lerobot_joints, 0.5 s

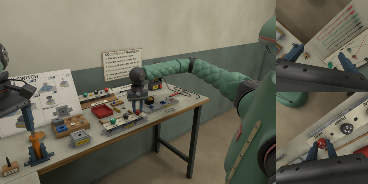R joints 95 64 -90 126 93 -92 119, 612 -288 68, 0 0 -100, 83 55 0, 27. L joints 118 53 -101 101 108 -98 48, 752 313 263, 0 0 -100, 0 100 0, 110. Torso joints 509. Base. Camera 324 563 535, 30 -88 -37, -95 -31 -1
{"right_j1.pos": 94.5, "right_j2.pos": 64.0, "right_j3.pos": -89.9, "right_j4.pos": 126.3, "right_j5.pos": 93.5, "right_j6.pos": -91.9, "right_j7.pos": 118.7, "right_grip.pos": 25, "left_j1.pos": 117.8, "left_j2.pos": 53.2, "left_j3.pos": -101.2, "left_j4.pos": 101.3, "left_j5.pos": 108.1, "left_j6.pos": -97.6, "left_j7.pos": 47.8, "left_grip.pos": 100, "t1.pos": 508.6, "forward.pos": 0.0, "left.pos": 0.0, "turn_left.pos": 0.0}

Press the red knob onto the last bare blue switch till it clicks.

{"right_j1.pos": 93.4, "right_j2.pos": 63.9, "right_j3.pos": -90.5, "right_j4.pos": 126.0, "right_j5.pos": 92.5, "right_j6.pos": -91.1, "right_j7.pos": 118.5, "right_grip.pos": 0, "left_j1.pos": 117.7, "left_j2.pos": 52.9, "left_j3.pos": -101.2, "left_j4.pos": 100.9, "left_j5.pos": 108.1, "left_j6.pos": -97.7, "left_j7.pos": 47.6, "left_grip.pos": 100, "t1.pos": 507.2, "forward.pos": 0.0, "left.pos": 0.0, "turn_left.pos": 0.0}
